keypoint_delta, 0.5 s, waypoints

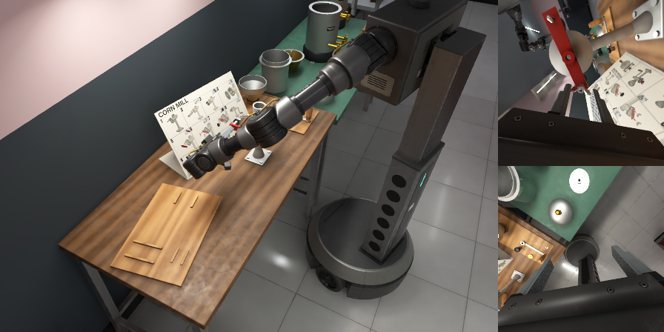R 516 713 1740, 0 100 0, 94 0 35, 110. L -86 935 1155, 48 0 88, -50 82 28, 36. Base. Camera 1155, 0 69 72, 100 1 0

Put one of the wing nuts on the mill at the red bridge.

R500500500 L505499509505492496494511502 B500500500
